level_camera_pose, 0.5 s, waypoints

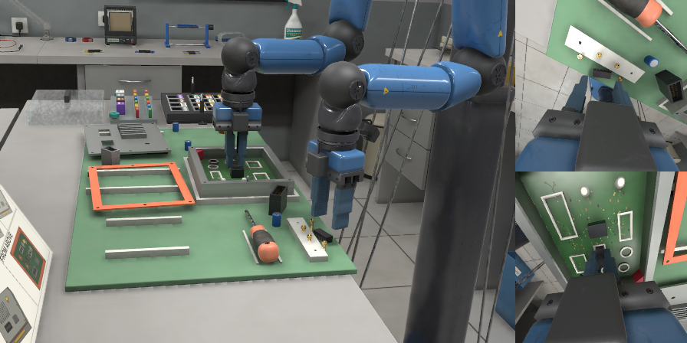R -27 438 1282, -1 100 0, -98 -1 -20, 13. L 143 428 993, 0 100 0, -52 0 86, 48. Base. Camera 1342, 2 34 94, 100 -5 0
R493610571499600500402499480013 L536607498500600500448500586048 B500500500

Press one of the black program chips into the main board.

R493610570500600500402500480024 L535607498500600500448500586048
